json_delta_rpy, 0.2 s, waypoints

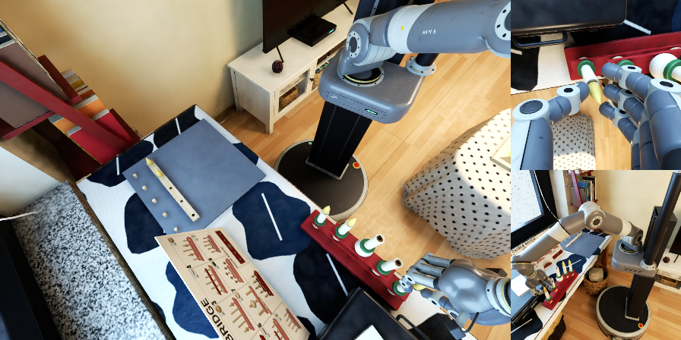R 551 393 185, -3 -21 -98, -34 -92 20, 17, tips 0 -20 176, 30 16 177, 0 20 178, -30 17 177. Base. Camera 792 99 831, -39 -30 -87, -55 83 -4

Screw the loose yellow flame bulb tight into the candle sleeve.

{"arm": {"position": {"x": -1.2, "y": 1.1, "z": -0.2}, "rotation": {"roll": 2.4, "pitch": 5.0, "yaw": 26.1}, "grip": 0.14, "thumb": {"thumb_x": 0.0, "thumb_y": -1.9, "thumb_z": -0.1}, "index": {"index_x": 0.0, "index_y": 2.4, "index_z": 0.0}, "middle": {"middle_x": 0.0, "middle_y": 1.7, "middle_z": 0.0}, "ring": {"ring_x": 0.0, "ring_y": 2.2, "ring_z": 0.0}}, "base": {"forward": 0.1, "left": 0.1, "turn_left": 0.0}}
